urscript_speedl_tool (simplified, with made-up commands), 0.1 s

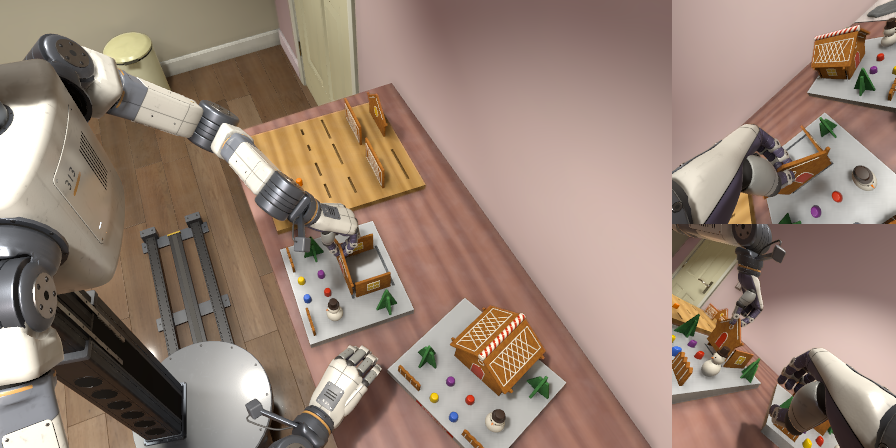R -33 959 360, 38 74 56, 43 -67 60, 30, tips 15 24 124, 21 69 126, 4 69 125, -12 70 122, -27 72 109. L -57 932 605, -3 100 -3, -97 -4 -24, 1, tips 15 -39 125, 21 -56 125, 4 -54 124, -10 -40 66, -21 -39 59. Base. Camera 1070, -6 81 59, 100 7 0

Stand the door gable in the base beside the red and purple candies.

right: speedl(in_tool([0.000, 0.000, 0.000, 0.00, 0.00, 0.00]), a=5)
right: rq_move(175)
right: set_thumb([0.000, 0.000, 0.000])
right: set_index([0.000, 0.000, 0.000])
right: set_middle([0.000, 0.000, 0.000])
right: set_ring([0.000, 0.000, 0.000])
right: set_little([0.000, 0.000, 0.000])
left: speedl(in_tool([0.000, -0.034, 0.058, -0.08, -0.04, 0.00]), a=5)
left: rq_move(255)
left: set_thumb([0.000, 0.000, 0.000])
left: set_index([0.000, 0.000, 0.000])
left: set_middle([0.000, 0.000, 0.000])
left: set_ring([0.000, 0.000, 0.000])
left: set_little([0.000, 0.000, 0.000])
set_base([0.000, 0.000, 0.00])
